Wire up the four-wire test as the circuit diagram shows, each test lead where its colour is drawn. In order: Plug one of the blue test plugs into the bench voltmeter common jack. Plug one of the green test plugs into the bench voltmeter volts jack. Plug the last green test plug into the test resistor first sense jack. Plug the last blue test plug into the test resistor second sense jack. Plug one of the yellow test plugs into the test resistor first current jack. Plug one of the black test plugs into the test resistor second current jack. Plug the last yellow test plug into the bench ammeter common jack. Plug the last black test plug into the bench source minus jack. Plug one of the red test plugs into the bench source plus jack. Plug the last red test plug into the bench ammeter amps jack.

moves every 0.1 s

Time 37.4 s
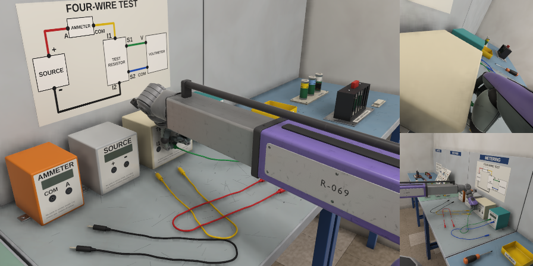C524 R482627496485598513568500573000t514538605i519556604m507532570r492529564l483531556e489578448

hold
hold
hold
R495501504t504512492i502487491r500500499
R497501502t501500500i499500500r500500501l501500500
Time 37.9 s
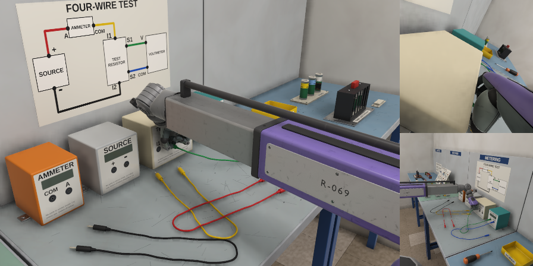C524 R482627496485598514568500573000t513538605i520556604m507532570r492529564l483531556e489579448

R499501501t500499500i500501500r499500500l500500499
R500501500r500500499l499500500
Rt500499499i500501500r500500499l500500501
Rt501498499m500500501r500500501
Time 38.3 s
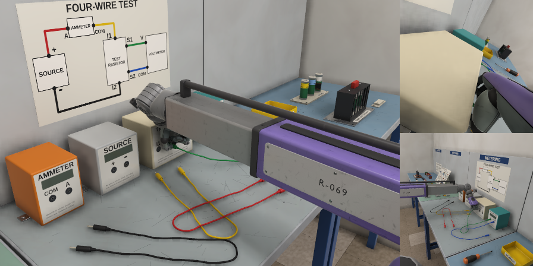C524 R481627496485598513568500573000t512536605i519558604m507532570r492529564l482531556e489578448

Rt501495501i499505501m500500502l501500502
Rt502491500i498509501m500501507r500500503l500500508
Rt503489501i498513501m500501506r500499506l500499508
Rt504494500i499508500m500503511r500502509l500500506
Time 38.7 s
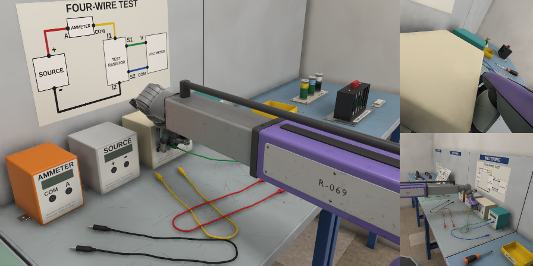C524 R481627496486598513568500573009t515526605i517569605m507533576r492528570l482531562e489578448

Rt503498499i500502500m500502507l500500506
R501498499t501499499i500501500m500502505r499502505
R506492497t500496500i500503500m500501503r499501504l500502506
R512484495i499504500m500501503l500501502
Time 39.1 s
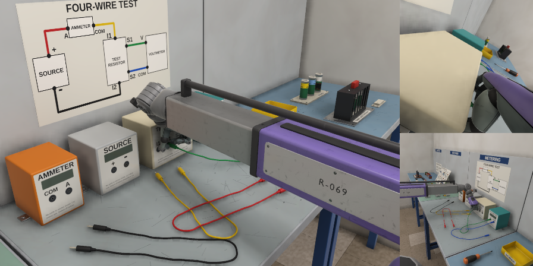C524 R483625495486598513568500573015t517523604i517572605m507535583r491531577l482532568e490578447

R526478502l500501502
R540478513m500501503l500501502
R551484525499501500500
R556491533
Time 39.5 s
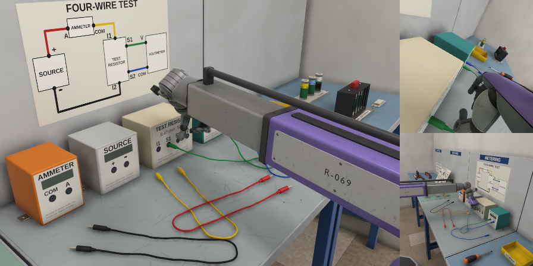C524 R499619501486598512568501573018t517522605i517574605m507536586r491531579l482532570e502571450

R558496537499501500500l500500501
R558498537
R558499538499500500500
R559499538
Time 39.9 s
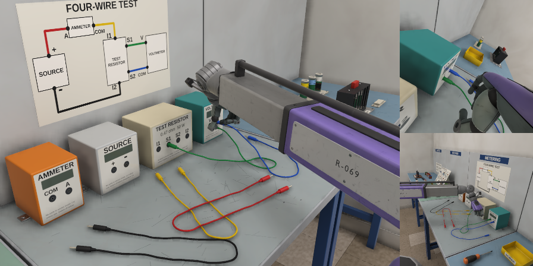C524 R519618514485598511568502573018t517522605i517574605m507536587r491531579l482532570e522570464

R559501538
R558504536500501500500
R553511533
R548518531500501499500
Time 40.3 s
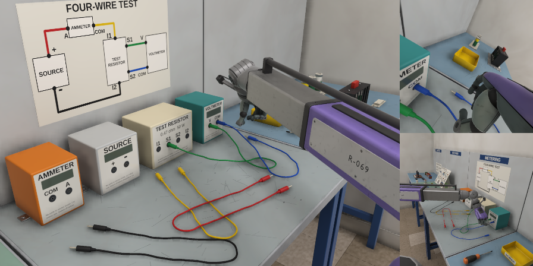C524 R544621530485598510569503572018t517522605i517574605m507536587r491531579l482532570e541572477

R535522522
R522520513
R510512505500500500500
hold
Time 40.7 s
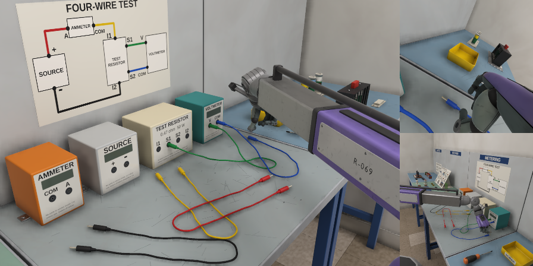C524 R553628535485599509569503572018t517522605i517574605m507536587r491531579l482532570e550578483

hold
R499499499
hold
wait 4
R497504501t500503499i500497500
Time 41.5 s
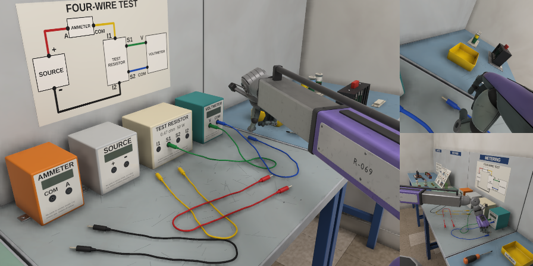C524 R552628535486599509569503572018t517522605i517574605m507536587r491531579l482532570e550578483

R495510503500501500500t500505499i500495500
R493518505i501495500
R493522506501502500500t501504500i501495500
R495521504i501495500
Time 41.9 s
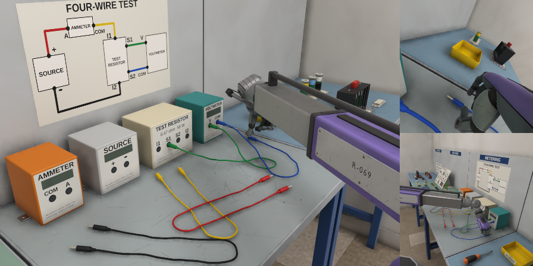C524 R550635537486599510570503571011t517526604i518569605m507536587r491531579l482532570e547584485

R497517501i500495499
R499511499t500502500i500495499
R500508499t500503500i501495499
R500505499t500503500i501495500
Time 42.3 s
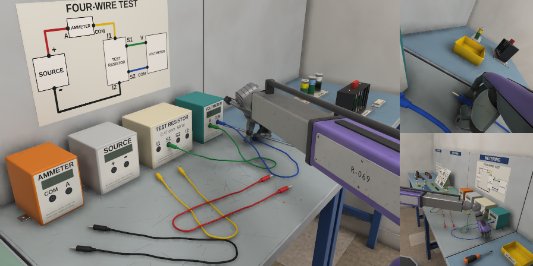C524 R549640537486598510570503571005t518529604i518563604m507536587r491531579l482532570e546589486

Rt500504500i501496500
Rt500504500i501496499
Rt500504500i501495499
Rt500504500i500495499
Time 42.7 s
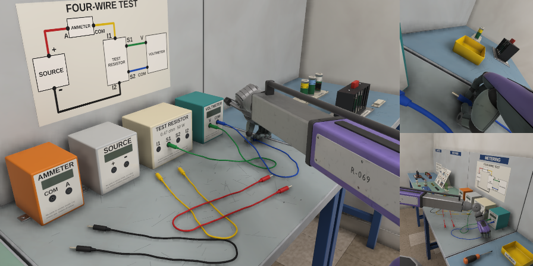C524 R549641537486598510570503571000t518533604i520558604m507536587r491531579l482532570e546589486

Rt500501500i499500500
Rt500509495i501492495m500499498r500500497l501500499
Rt502518488i504485487m500498496r501499496l501499496
Rt503523484i505479482m500498496l502499496
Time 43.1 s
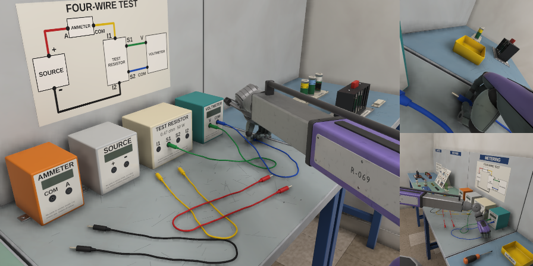C524 R549641537486598510570503571000t518536604i519556603m507535585r491531577l482532569e546590486

Ri505481483m500498496r500499496l502499496
Rt503524484i505480484m500498496r500499496l502500496
R501497500t503524483m500498496r500499496l501499496
R501494499m500499496r500499496l501499496
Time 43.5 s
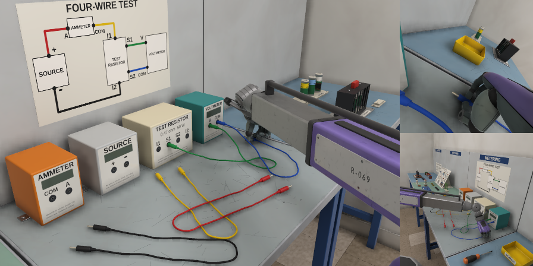C524 R549641537486598510570503571000t518537604i519555603m507533580r492530573l484531563e547589486

R501488499i505480482m500499496r500499496l500499496
R501481498t503523481m500499496r500499496
R501471495499500501500i505479482m500499496r500499496
R498460491497499503500m500499496r500499496l500501498
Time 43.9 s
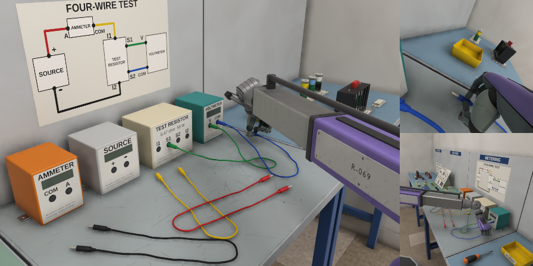C524 R550634537485598510571503571000t518537605i519555603m507532575r492528569l484530559e547583485

R490457483495498505500
R479463474494498506500m500500497r500500496
R469474467493498506500
R464485463492498506500
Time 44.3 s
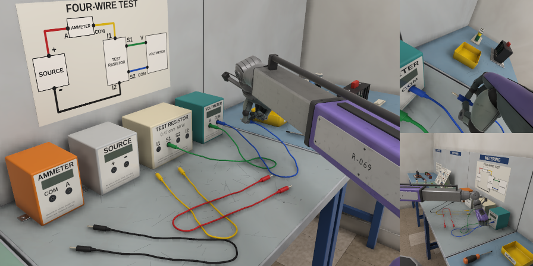C524 R542620528478597502568514572000t518537605i520555603m507532572r492528565l483531557e544569480

R462492462492498506500m500501498r500501498
R460497460492498507500
R460499460492498507500
R460500460492498507500
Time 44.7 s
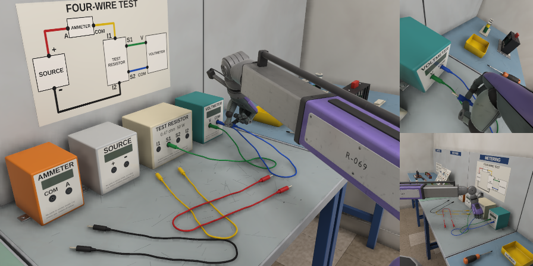C524 R526618512470595492565527571000t518537605i520555603m507532570r492529565l483531557e535565471

R461502461493497507500
R461505461493497507500
R463510464493498506500
R465516469494499505500
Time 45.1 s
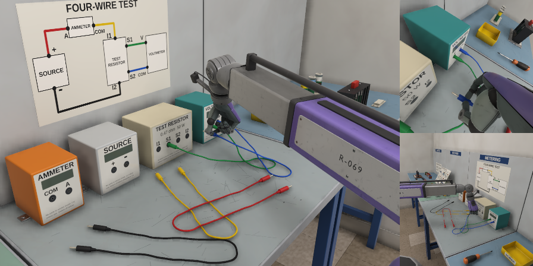C524 R510620498462591483559539571000t518537605i520555603m507532570r492529565l483531557e527566462

R470518479496499504500
R477517492
R486511500
R494505502
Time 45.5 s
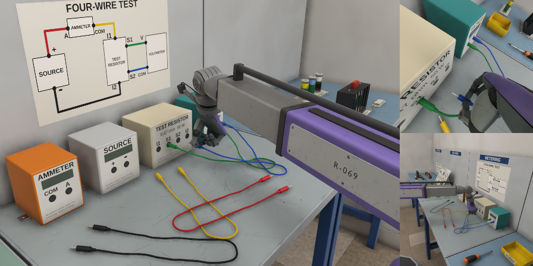C524 R500627493459589479557543570000t518537605i520555603m507532570r492529565l483531557e520572460

hold
hold
hold
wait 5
R498499502499500500500
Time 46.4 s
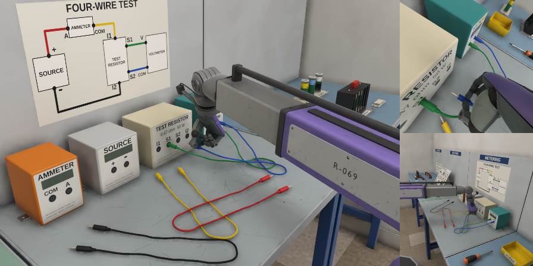C524 R500627493459589479557543570000t518537605i520555603m507532570r492529565l483531557e520572460

R495499504
R491499507499501500500
R488499509500502499500
R489499509500502499500
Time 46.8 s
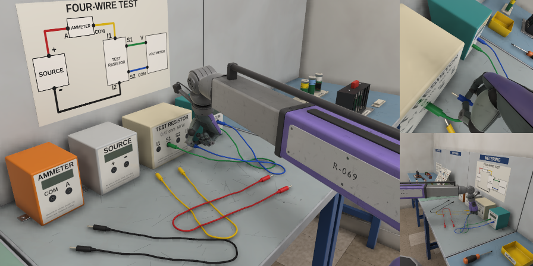C524 R497627496459589478558544568000t518537605i520555603m507532570r492529565l483531557e516572463

R491499507
R494499505
R495499504
R496499503
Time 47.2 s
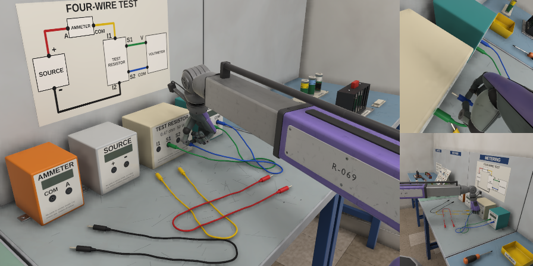C524 R494627499459589479559543568000t518537605i520555603m507532570r492529565l483531557e513572466

R496499503t503523480i505479483r500500498
R496499503
R496499503
hold
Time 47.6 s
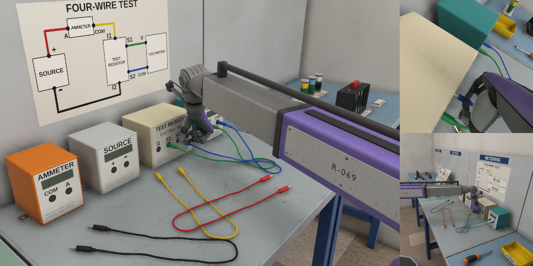C524 R492627500459589479559543568000t518537605i519556604m507532570r492529564l483531557e511572468

hold
hold
R497499502
R495499504500501501500
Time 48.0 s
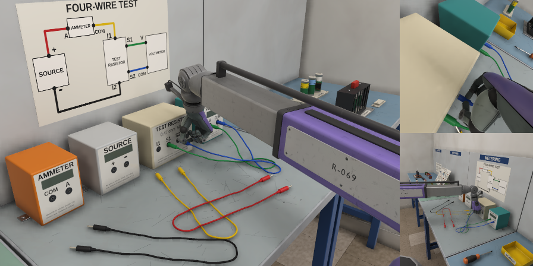C524 R491627501459589479559544568000t517538605i519556604m507532570r492529564l483531557e511572468

R493499505500502501500
R493499505500502500500
R492499505500502500500
R491499506
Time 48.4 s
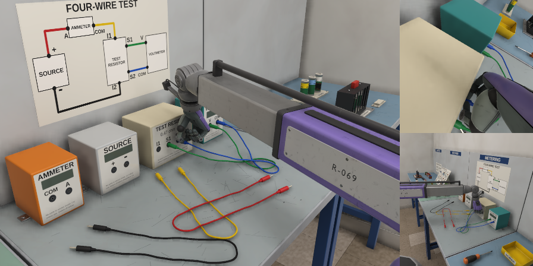C524 R489627503458588480561544566000t516538605i519556604m507532570r492529564l483531557e509572470

R491500507
R490500507
Rt506522481i506478480
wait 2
R495500504t504512492i503487491r500500499
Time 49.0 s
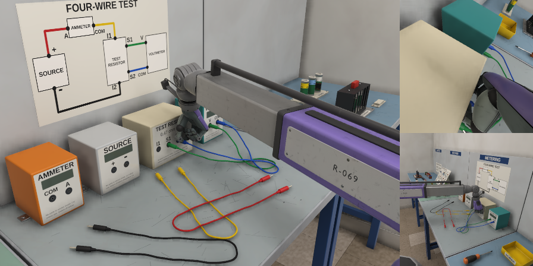C524 R488627503458588480561544566000t513538604i519556604m507532570r492529564l483531557e507572471

R497500502t501500500i500500501r500500499
R498501501t500499500i500501500r499500500
R499501499r499500500
Rt501499500i500501500r500500499
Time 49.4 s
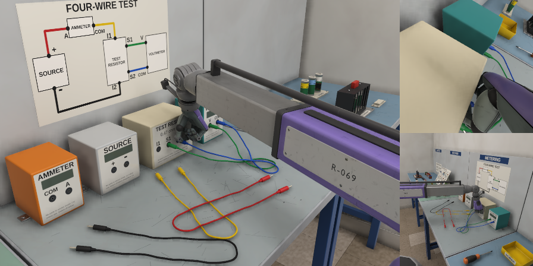C524 R488627503458588480561544566000t512537605i519558604m507532570r492529565l483531557e507571471

R500501499500500500500t501498499r500500499
Rt500494501i499505501m500500501r501500500l500500501
Rt502491500i498510501m500500503r500500503l500500502
Rt504488500i498514501m500502511r499502509l500500509
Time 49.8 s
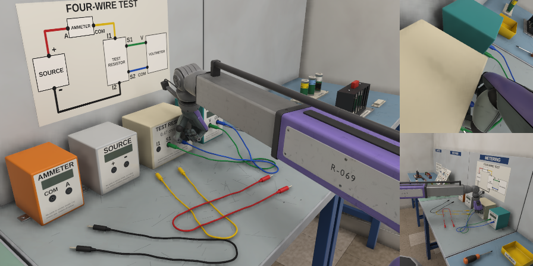C524 R488627503458588480561544566001t513531605i518563605m507532571r493529565l483531557e507572471

Rt504493500i499507500m500501507l500500506
Rt503499499i500502500m499502511r499501506l499501509
R503496499t501500500i500501500m499503508r500500504
R508490498t500497500i500504500m500501503r500501503l500501506
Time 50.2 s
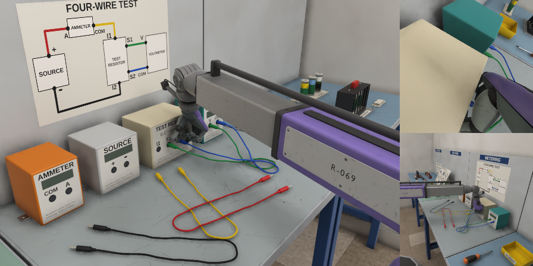C524 R488627503458588480561544566011t517526604i517570606m506534583r492530575l482531567e508572471

R513483491502502497500m500501503r500501503l500501502
R514478478507506493500m500501503l500501502
R510479464511509489500l500501502
R504488452513512485500
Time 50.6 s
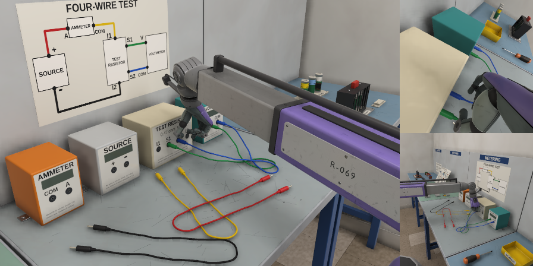C524 R493620496464593490569534564018t517522605i517574606m506536586r492531578l482532570e508566459

R499500449514513483500
R497513452513513483500
R497521462510510486500
R498522475506506491500
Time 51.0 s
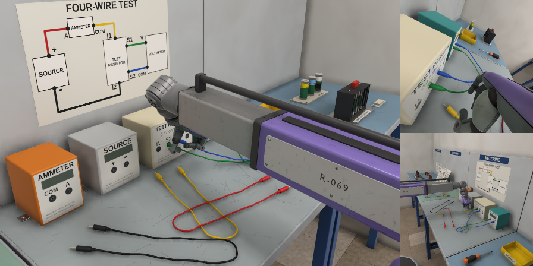C524 R492622481482598509582510556018t517522605i517574606m506536587r492531578l482532570e496573437

R499517486
R501508494
hold
R500499499500500500500
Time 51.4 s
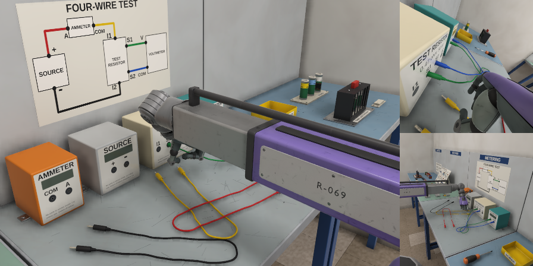C524 R492628476488599513584503554018t517522605i517574606m506536587r492531578l482532570e494578433

hold
R500500500t500501500i500498500
R499504503t501505500i500495500
R497510506i500495500
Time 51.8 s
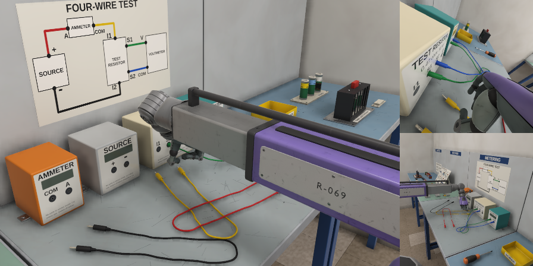C524 R492629476489599513584503554016t517523605i517572606m506536587r492531578l482532570e494579433

R495518509t500504499i500495499
R494523510500499500500t500502499i501495499
R495522507i501495499
R498517504t500502500i500495500
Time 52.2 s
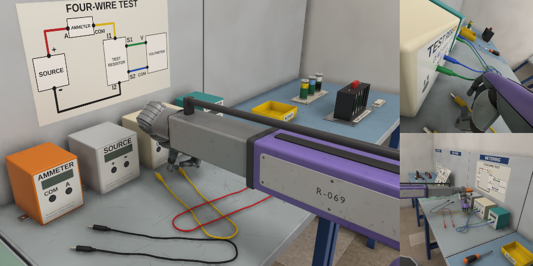C524 R490636479489599512584503554009t517527604i518567605m506536587r492531578l482532570e491586437

R500512501t500503500i500496500
R501509500t500504500i500496499
R500506499t500504500i501495499
R500502500t500503500i501495499
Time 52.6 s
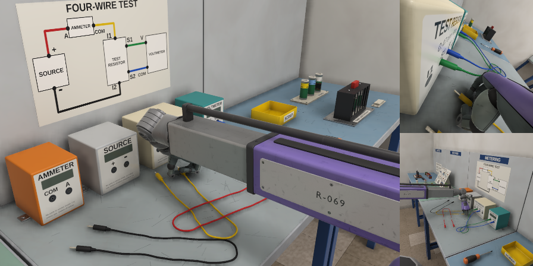C524 R489641480489599512584503554002t517531604i518562604m506536587r492531578l482532570e491589437

Rt500503500
Rt500503500i500496499
R501500500t500504500i500496499
Rt500503500i500499500
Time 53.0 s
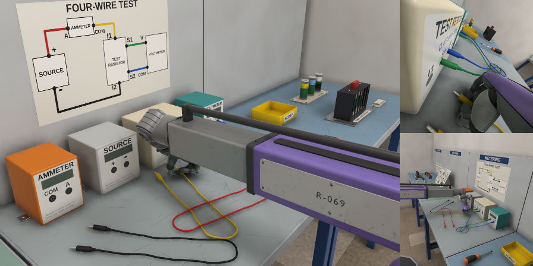C524 R489641480488599512584503555000t517533604i519557604m506536587r492531578l482532570e491589437

Rt501508496i502493496m500499498r500500498l501500499
Rt502516490i504485488m500498496r500499496l501499496
Rt503523484i505479481m500498496l502499496
Rt503521486i504480483m500498496r500499496l502499496
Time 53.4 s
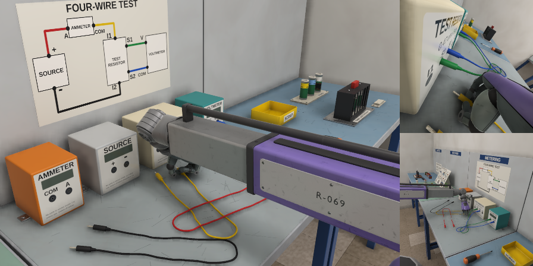C524 R489641480488599512584503554000t518536603i520556602m506535584r492531575l482532567e491589437

Rt503523484i505480483m500498496r500499496l502500496
R502498499i505480485m500498496r500499496l501499496
R504495497m500499496r500499496l501499496
R506490496i505480484m500499496r500499496l501499496
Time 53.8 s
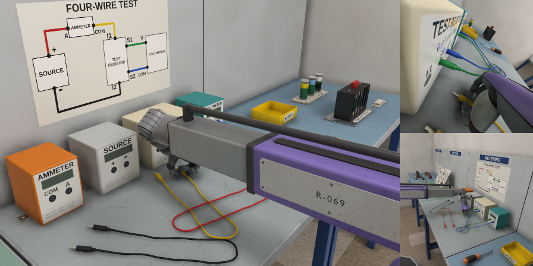C524 R490641479489599512584503554000t517537604i519555603m507533579r492529571l484530562e492589437

R505485496500498500500t504523482i505480482m500499496r500499496
R502476498501492500500m500499496r500499496l500500498
R499468499501484499500m500499496r500499496l500501498
R497467496502480499500
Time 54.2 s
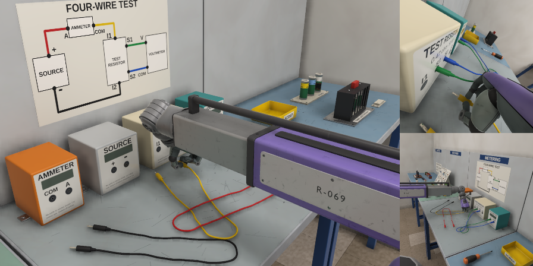C524 R490632479488599512578502563000t517537605i520555603m507532574r492528567l483530558e495582434

R496474492502480499500t504522481m500500497r500500497l500501499
R493488495502486500500
R491501501501492500500
R492505504m500501498r500501498
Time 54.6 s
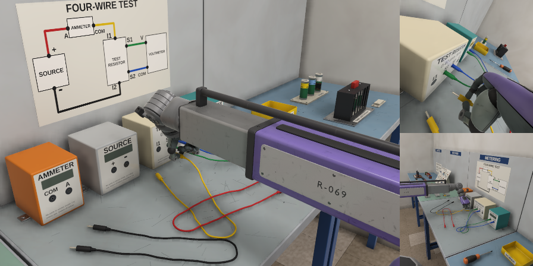C524 R488626477486598511563500577000t517537604i519556603m507532572r492528565l483531557e497578430

hold
R500500500
hold
hold
R498499502
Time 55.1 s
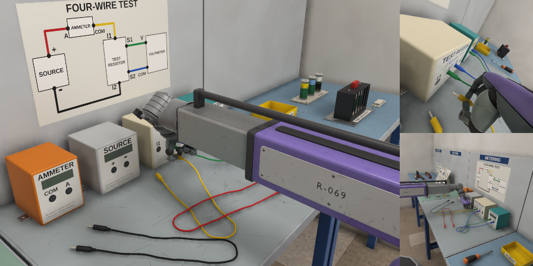C524 R487627478486598511563500578000t517538604i519556603m507532570r492529565l483531557e497578430

R494499505500501500500
R490499508500502500500
R488499509500503500500
R489498509500503500500
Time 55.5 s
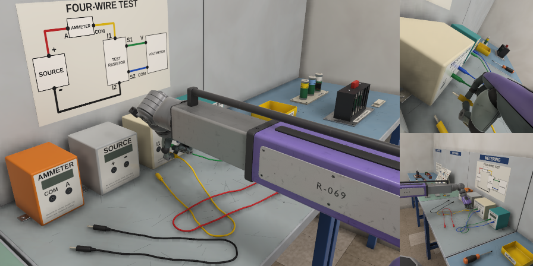C524 R483627481486598511565500576000t517538604i519556603m507532570r492529565l483531557e492578433

R492498507500502500500
R494499506
R495499505
R496499504
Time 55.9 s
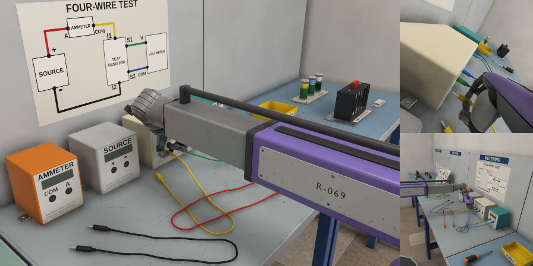C524 R480627483487598512566500575000t517538604i519556603m507532570r492529565l483531557e489578436

R496499503
R496499503
R497499503
R498499502
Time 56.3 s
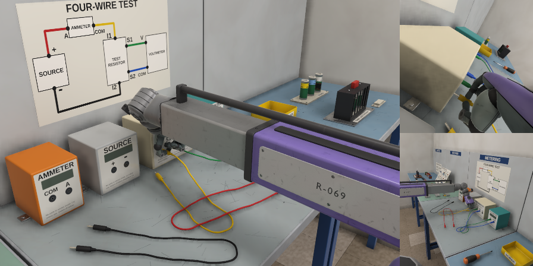C524 R478627485487598512566500575000t517538605i519556603m507532570r492529565l483531557e487578438

hold
hold
hold
R498499502500501500500
R495500504t504522480i505480483r499500498
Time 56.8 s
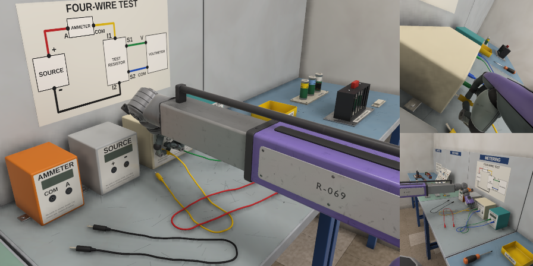C524 R478627485487598512566500575000t517538605i519556603m507532570r492529565l483531557e487578438

R493500505501501501500
R492500506501501501500
R493500506501501501500
R492500507
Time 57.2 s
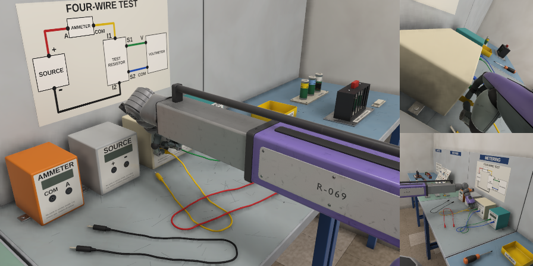C524 R476627487486598513568500574000t515538604i519556603m507532570r492529564l483531557e484578440

R490500508
R489500509t506521482i506479481l501500500
R491500507500500500500
hold
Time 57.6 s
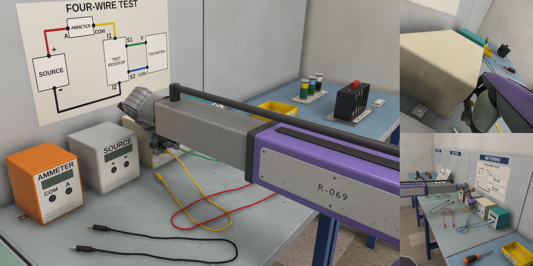C524 R475627488486598514568500573000t513538604i519556604m507532570r492529564l483531556e483579441

hold
hold
R495500504t504512493i503488492r500500499
R498500502t501500500i500499500r500500501l500500501
R499501501t500499500i500501500r499500500l500500501
